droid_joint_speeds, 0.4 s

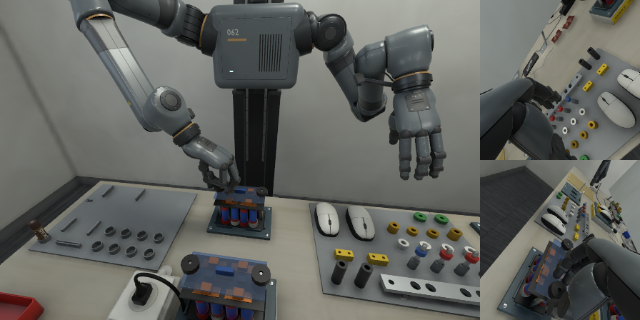R joints 106 59 -139 115 9 10 71, 466 -67 858, 1 0 -100, 18 98 0, 31, tips 17 23 124, 26 71 125, 6 71 125, -13 40 67. L joints -2 38 2 139 26 -103 10, 438 346 946, -13 27 -96, -98 11 16, 96, tips 17 13 122, 29 -106 123, 6 -107 125, -18 -107 121. Torso joints 634. Base. Camera 885 39 1190, -85 -10 -52, -11 99 -2

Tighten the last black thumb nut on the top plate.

[-0.36, -0.45, 0.50, -1.10, -1.15, 1.81, -0.55, 0.67, 0.000, 0.000, 0.000, 0.000, 0.000, 0.000, 0.000, 0.000, 0.000, 0.000, 0.000, 0.000, -0.01, 0.00, 0.01, 0.00, 0.00, 0.01, -0.01, 0.00, 0.000, 0.000, 0.000, 0.000, 0.000, 0.000, 0.000, 0.000, 0.000, 0.000, 0.000, 0.000, 0.001, 0.000, 0.000, 0.000]
